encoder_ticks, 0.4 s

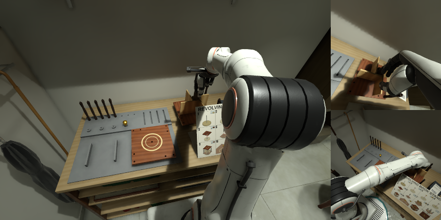R joints 21 8 99 -4 42 -22, 657 -189 1084, 0 -1 -100, 97 -24 0, 28, tips 21 42 177, 34 91 178, 9 91 178, -14 57 94, -30 55 85. Torso joints 495. Base. Camera 23 139 1568, 72 -14 -67, -19 -98 0
2285,2141,3174,2000,2523,1798,28,21,42,177,34,91,178,9,91,178,-14,57,94,-30,55,85,495,0,0,2048

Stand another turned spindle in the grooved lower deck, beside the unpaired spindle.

2155,2149,3175,1902,2511,1962,28,21,42,177,34,91,178,9,91,178,-14,57,94,-30,55,85,495,0,0,2048
